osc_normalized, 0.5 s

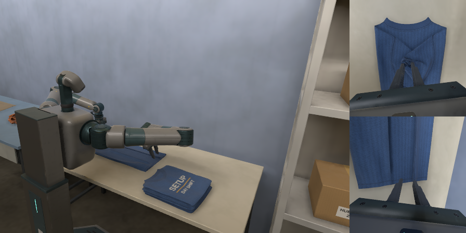R 546 -234 861, 42 3 -91, 91 -5 42, 35. L 485 272 867, 1 0 -100, 98 22 1, 22. Base. Camera -666 -1124 1664, 81 49 -32, 53 -84 5

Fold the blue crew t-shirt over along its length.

[-0.021, 0.002, 0.021, 0.014, 0.068, -0.029, 0.45, 0.034, -0.001, 0.016, -0.001, 0.004, 0.035, 0.70, 0.000, 0.000, 0.000]
